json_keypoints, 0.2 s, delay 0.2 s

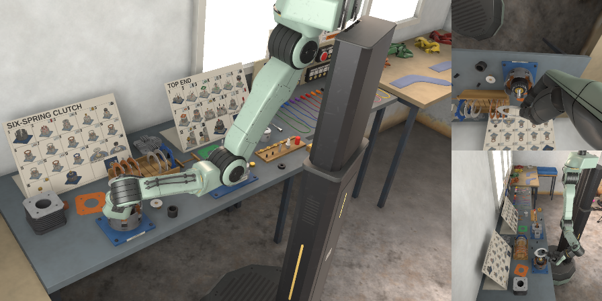R 407 382 196, 67 -72 -19, 8 32 -94, 0, tips 20 45 149, 24 59 150, 8 54 76, -13 52 68. Base. Camera -424 1201 1178, 41 -71 -58, -84 -54 8
{"arm": {"points": [326.7, 468.7, 219.0, 406.1, 379.1, 205.8, 407.7, 385.6, 187.0], "thumb": [19.7, 44.7, 148.7], "index": [24.0, 59.4, 149.5], "middle": [8.3, 53.9, 76.0], "ring": [-13.3, 51.8, 67.7]}, "base": [0.0, 0.0, 0.000]}

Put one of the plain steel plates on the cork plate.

{"arm": {"points": [321.9, 477.4, 155.8, 402.4, 388.4, 146.3, 403.5, 393.7, 127.0], "thumb": [23.0, 61.5, 142.8], "index": [24.8, 51.3, 146.3], "middle": [8.4, 53.7, 76.1], "ring": [-13.3, 51.9, 67.7]}, "base": [0.1, 0.0, 0.000]}
